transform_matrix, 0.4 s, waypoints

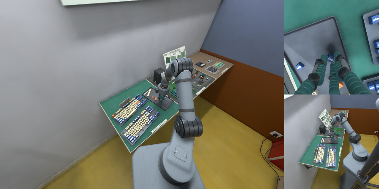R 574 -97 47, 1 0 -100, -89 45 0, 19. Base. Camera 18 158 790, 66 -9 -74, -13 -99 0
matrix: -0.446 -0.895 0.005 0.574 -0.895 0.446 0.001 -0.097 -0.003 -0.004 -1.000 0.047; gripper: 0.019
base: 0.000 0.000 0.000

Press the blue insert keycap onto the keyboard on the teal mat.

matrix: -0.763 -0.646 0.000 0.559 -0.646 0.763 -0.004 -0.074 0.002 -0.003 -1.000 0.070; gripper: 0.014
